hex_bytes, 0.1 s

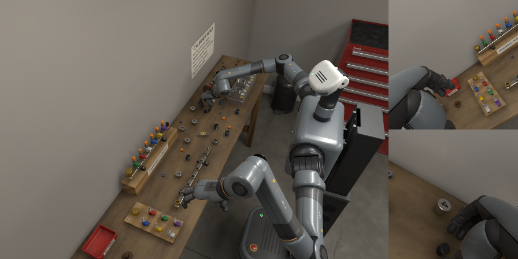R 66 1161 1351, 0 100 0, -77 0 64, 39, tips 17 19 123, 26 74 125, 6 74 125, -13 40 66. L 38 812 488, 0 100 0, 93 0 -36, 96, tips 17 13 122, 29 -106 123, 6 -107 125, -18 -107 121. Base. Camera 1194, 0 71 71, 100 0 0

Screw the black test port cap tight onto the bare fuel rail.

8017FF81C800800800999800800800800800800800800800800800800800800800800800800000800800800800800800800800800800800800800800800
